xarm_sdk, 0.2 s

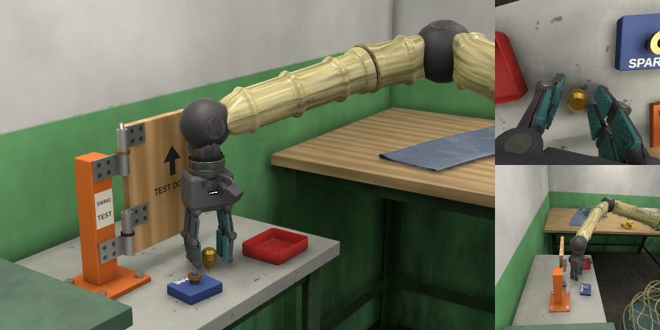R 754 -6 28, 0 0 -100, 42 91 0, 44. Camera -120 894 555, 63 -72 -28, -76 -65 -1
arm.set_servo_cartesian([754.4, -5.7, 28.2, -179.9, -0.1, 154.9])
arm.set_gripper_position(336)

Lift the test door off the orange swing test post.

arm.set_servo_cartesian([754.3, -5.5, 28.9, -179.8, -0.1, 155.0])
arm.set_gripper_position(334)
